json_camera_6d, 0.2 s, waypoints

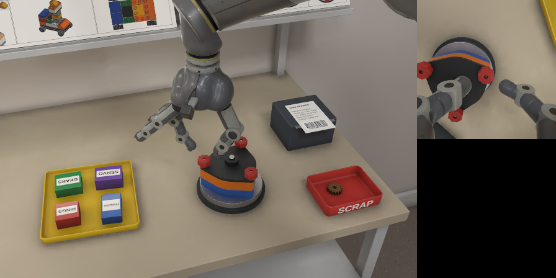R -9 10 935, 0 79 61, -94 -21 27, 36, tips 0 -32 176, 30 123 159, 0 27 178, -30 122 159. Base. Camera 1514, 0 -79 -61
{"arm": {"position": [-0.009, 0.010, 0.935], "rotation": [-0.338, 0.578, -0.743, -0.941, -0.208, 0.267], "gripper": 0.036, "thumb": [0.000, -0.032, 0.176], "index": [0.030, 0.123, 0.159], "middle": [0.000, 0.027, 0.178], "ring": [-0.030, 0.122, 0.159]}, "base": [0.000, 0.000, 0.000]}

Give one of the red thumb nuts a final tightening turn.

{"arm": {"position": [-0.009, 0.013, 0.937], "rotation": [-0.278, 0.589, -0.759, -0.960, -0.175, 0.217], "gripper": 0.026, "thumb": [0.000, -0.028, 0.175], "index": [0.030, 0.122, 0.159], "middle": [0.000, 0.018, 0.176], "ring": [-0.030, 0.123, 0.158]}, "base": [0.000, 0.000, 0.000]}
